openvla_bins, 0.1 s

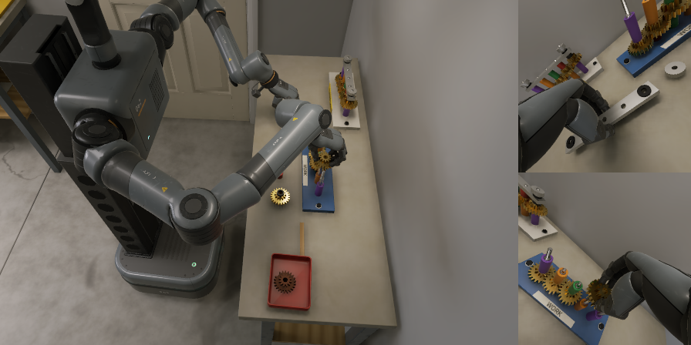R 186 -48 1047, 1 58 82, 100 -8 4, 28, tips 13 24 123, 25 67 124, 6 70 124, -14 64 121. L 94 -214 1311, 0 57 82, -100 -5 3, 20, tips 16 -27 124, 25 -64 125, 6 -64 125, -14 -65 121. Base. Camera 981, 0 -57 -82

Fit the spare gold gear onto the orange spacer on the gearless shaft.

127 129 130 130 128 128 36 128 128 128 128 128 128 128 128 128 128 128 128 128 128 128 128 128 128 13 128 128 128 128 128 128 128 128 128 128 128 128 128 128 128
